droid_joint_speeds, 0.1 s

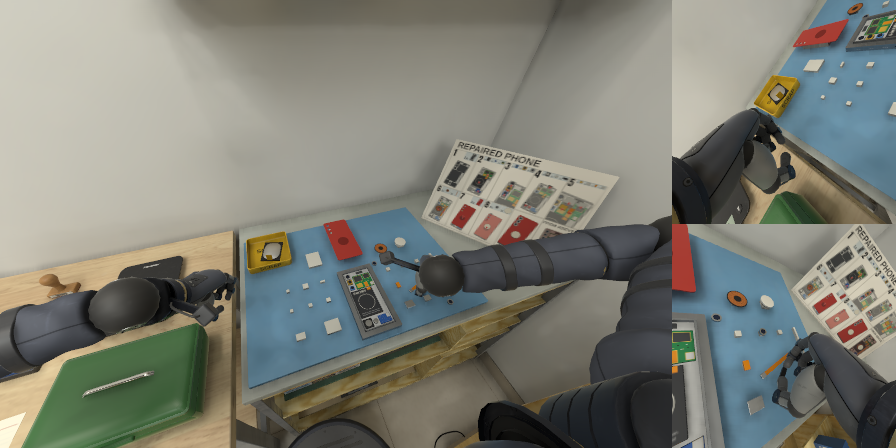R joints 91 69 -120 138 34 -90 119, 396 -320 931, -1 -4 -100, 76 -65 2, 7, tips 18 31 106, 18 62 108, 6 44 66, -10 41 59, -22 41 54. L joints 82 63 -99 133 46 -57 57, 441 168 968, 0 0 -100, -90 43 0, 6, tips 18 -32 106, 18 -61 108, 7 -43 74, -10 -40 66, -21 -39 59. Torso joints 742. Base. Camera 132 -20 1459, 71 -18 -68, -24 -97 0

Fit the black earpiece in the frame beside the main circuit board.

[0.08, 0.07, -0.01, -0.05, -0.12, 0.65, -1.14, 0.97, 0.000, 0.000, 0.000, 0.000, 0.000, 0.000, 0.000, 0.000, 0.000, 0.000, 0.000, 0.000, 0.000, 0.000, 0.000, 0.00, -0.01, 0.00, -0.04, 0.02, 0.02, -0.02, 0.94, 0.000, 0.000, 0.000, 0.000, 0.000, 0.000, 0.000, 0.000, 0.000, 0.000, 0.000, 0.000, 0.000, 0.000, 0.000, 0.000, 0.000, 0.000, 0.00]
